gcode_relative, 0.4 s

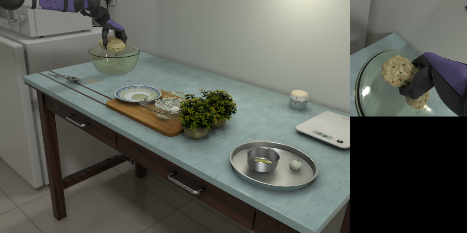R 19 -667 873, 0 -1 -100, 0 -100 1, 42, tips 17 18 122, 21 78 123, 4 73 123, -13 83 120, -29 77 107. Base. Camera -1273 338 1272, 61 -68 -42, -73 -68 3

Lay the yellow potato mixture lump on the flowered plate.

G91 G1 X0.3 Y0.5 Z42.4 A0.0 B0.0 C0.0 S25.0
M100 (thumb) 0.1 -5.0 1.6
M100 (index) 0.0 1.1 -0.3
M100 (middle) -0.3 -0.7 0.8
M100 (ring) 0.0 -1.5 0.0
M100 (little) -0.2 -4.2 -0.3
